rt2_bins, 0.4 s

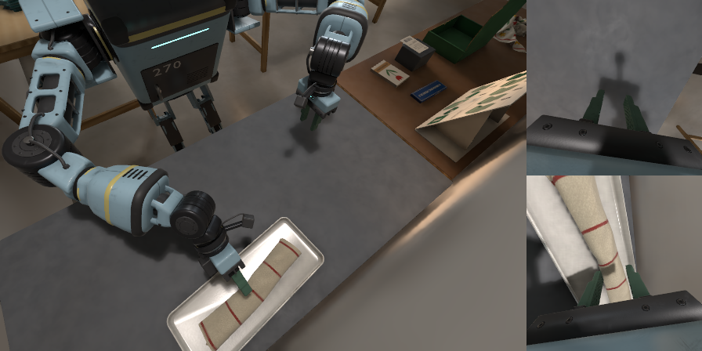R 760 -201 60, 68 5 -73, 73 6 68, 41. L 516 201 123, 0 -1 -100, -100 0 0, 35. Base. Camera 814 -209 660, -37 31 -88, 58 81 5

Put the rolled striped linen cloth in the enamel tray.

0 75 109 167 125 153 128 160 128 128 128 128 128 128 173 128 128 128
